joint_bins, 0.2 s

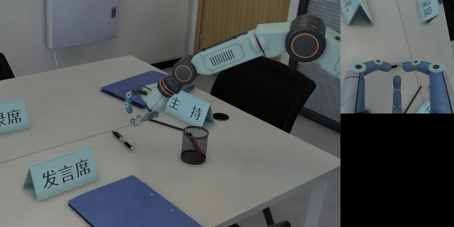R joints 56 55 61 11 18 69, 421 -682 129, 33 -56 -76, -69 -70 21, 28, tips 0 -22 132, 19 11 133, -19 11 133. Torso joints 228. Camera 1399 562 888, -61 -67 -42, -76 65 8

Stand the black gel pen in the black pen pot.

129 154 93 102 144 151 50 128 128 128 128 128 128 128 128 128 128
